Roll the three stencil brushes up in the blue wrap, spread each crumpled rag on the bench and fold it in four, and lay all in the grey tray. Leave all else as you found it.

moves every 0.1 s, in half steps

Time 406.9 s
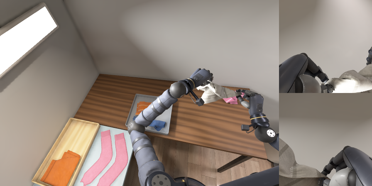C551 R610657364474536589523412542000t516540624i517554625m507545563r490543556l478542551e678675261 L572641374557574536437567461000t515460625i516445627m507455563r490457556l478458551e471673328

R506476496485492475500e528426499 L496512502498510502500
R498482496489494484500e526420503 L498508502498506502500
R502488498492498490500e518420507 L498504502498504502500
R504492498494498492500e514422503 L498504500
R496492498494496494500e510410506 L498504500500504500500
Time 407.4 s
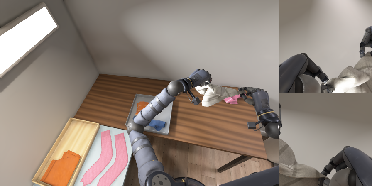C551 R611653363477548584508414551000t516540624i517554625m507545563r490543556l478542551e684655261 L571643375557576532434565463000t515460625i516445627m507455563r490457556l478458551e470673328

R494490498494496494500e504394510 L500504500500504502500e500500500
R508490500494498492500e500384502 L498504500e492496500
R504490500492498492500e490378502 L498504500498504502500
R500490498492498490500e476370505 L498504500
R510488496494500488500e470376497 L498504500500504500500
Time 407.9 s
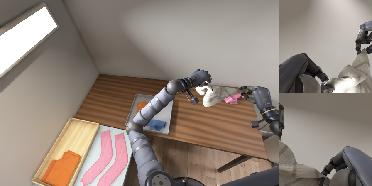C551 R610651363478554581501417556000t516540624i517554625m507545563r490543556l478542551e683624263 L571644375557577529432564465000t515460625i516445626m507455563r490457556l478458551e469672327

R516490499496502492500e478422491 L498504500
R510496498
hold
hold
hold
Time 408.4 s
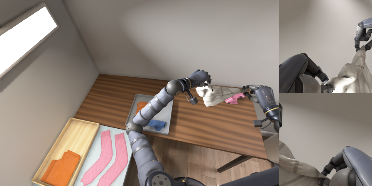C551 R613650363480556580499418557000t516540624i517554625m507545563r490543556l478542551e680615261 L571645375558576529432564466000t515460625i516445626m507455563r490457556l478458551e468673327

hold
R496498500
hold
hold
L498498500
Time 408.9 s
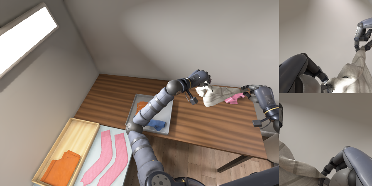C551 R613650363480556580498418557000t516540624i517554625m507545563r490543556l478542551e680615262 L571645375558576529432564466000t515460625i516445626m507455563r490457556l478458551e468673327

hold
hold
hold
hold
hold
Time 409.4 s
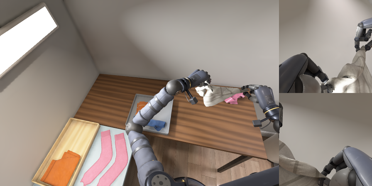C551 R612650363480556580498418557000t516540624i517554625m507545563r490543556l478542551e680615262 L570645375558576529432565466000t515460625i516445626m507455563r490457556l478458551e468672327

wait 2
Lt504466483
Lt503476489i505525488m500501503r500501502l500500501
Lt501492496i501509496m500502507r500502506l501501503
Lt500503499i500499499m500502508r500503507l501502505
Lt500503499i500498499m499500508r500502507
Lt501503499i500498499
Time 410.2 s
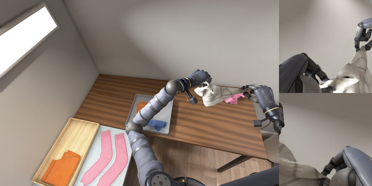C551 R613650363480556580498418557000t516540624i517554625m507545563r490543556l478542551e680615262 L570645375558576529432564466000t515463624i516443625m506457572r490460564l479460556e468672327

Lm500500502l500500502
Li500499500m500500501r500500502
Lt500503500i500497500l500500502
hold
L500500500500500502500t500505500i499495500
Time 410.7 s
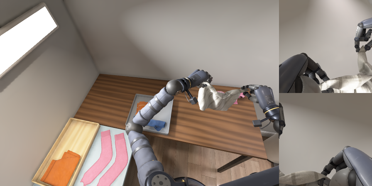C551 R613650363480556580498418557000t516540624i517554625m507545563r490543556l478542551e680615262 L570645375558577529431564466003t515467624i516441625m506457574r490460566l479460558e468672327

L500500500498500506500l500501501
L500498500494500510500t500505501i499494501
L498498500494500512500
L494500498494500512500t500503500i500496500
L482504491
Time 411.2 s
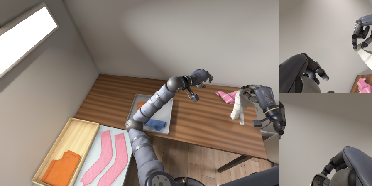C551 R613650363480556580499418557000t516540624i517554625m507545563r490543556l478542551e680615262 L569645374551583525426557463012t515473624i515434625m506456574r490460566l478461559e469668329

L469508483500500500500t500502500i500498500
L453516474502500498500
L441524468502500496500i499498500
L441530466502500494500t500501500
L447536466502500496500t500501500
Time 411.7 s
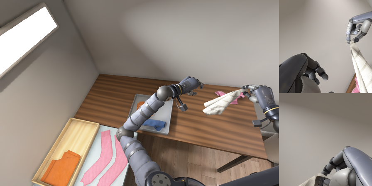C551 R612650363480556580498418557000t516540624i517554625m507545563r490543556l478542551e680615262 L556651367553580527428560464015t515475625i515432625m506456574r490460566l478461559e456673321

L455540466502500496500i500499500
L463544467502500496500t500501500i500499500
L469548467502500494500
L473552469502502494500
L475558469502502494500
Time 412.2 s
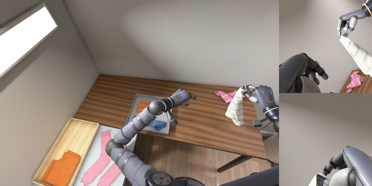C551 R612650363480556580498418557000t516540624i517554625m507545563r490543556l478542551e680615262 L547663358557577529431564466017t515475624i515431625m506456574r490460566l478461559e442678305

L477564469502500494500
L479572469502500494500
L481578471504500494500
L485584473504500492500
L487584475502500492500
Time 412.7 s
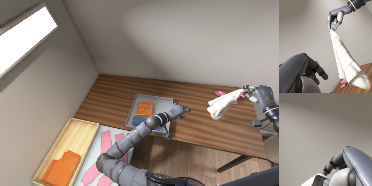C551 R612650363480556580498418557000t516540624i517554625m507545563r490543556l478542551e680615262 L543683350562572531436569468017t515476624i515431625m506456574r490460566l478461559e432681288

L491570482
L494552488502500498500
L498526494
hold
L500500498
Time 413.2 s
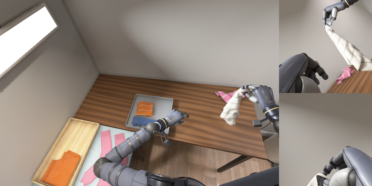C551 R613650363480556580498418557000t516540624i517554625m507545563r490543556l478542551e680615262 L542692348563571532437571469017t515476624i515431625m506456574r490460566l478461559e429681283

hold
hold
hold
hold
hold
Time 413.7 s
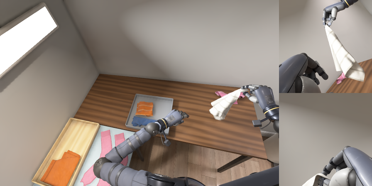C551 R612650363480556580498418557000t516540624i517554625m507545563r490543556l478542551e680615262 L542692348563571532437571469017t515476624i515431625m506456574r490460566l478461559e429681283

hold
hold
hold
hold
hold
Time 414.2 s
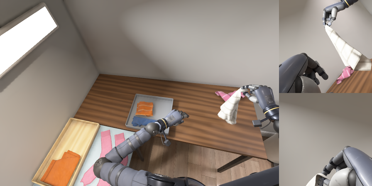C551 R612650363480556580498418557000t516540624i517554625m507545563r490543556l478542551e680615262 L542692348563571532437571469017t515476624i515431625m506456574r490460566l478461559e429681283

hold
hold
hold
hold
hold
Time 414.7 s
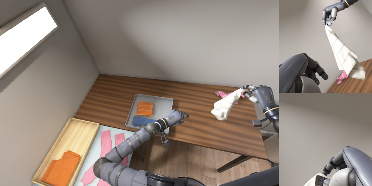C551 R612650363480556580498418557000t516540624i517554625m507545563r490543556l478542551e680615262 L542692348563571532437571469017t515476624i515431625m506456574r490460566l478461559e429681283

hold
hold
hold
hold
hold
